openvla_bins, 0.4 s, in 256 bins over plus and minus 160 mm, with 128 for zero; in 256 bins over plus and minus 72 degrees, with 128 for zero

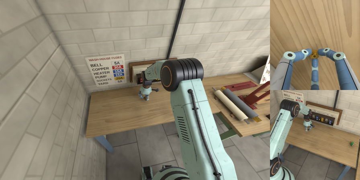R 86 68 847, 0 66 75, -63 58 -51, 20, tips 0 -18 146, 15 9 146, -16 10 145. Base. Head -3 48. Camera 1535, 0 -67 -75

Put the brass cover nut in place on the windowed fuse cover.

114 120 128 139 143 156 10 128 128 128 128 128 128 128 128 128 128 128 128 128 128
